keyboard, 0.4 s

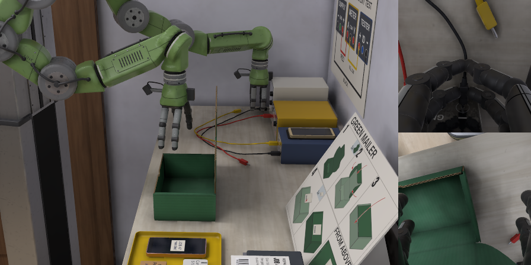R -65 582 1387, 0 100 0, 25 0 97, 126, tips 18 -74 147, 18 74 147, -18 74 147, -18 -74 147. L 212 688 1899, -1 100 0, 2 0 100, 0, tips 19 5 146, 18 -4 147, -18 -11 145, -18 10 145. Base. Camera 719, 0 38 92, 100 0 0

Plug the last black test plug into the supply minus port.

L> d8 r2
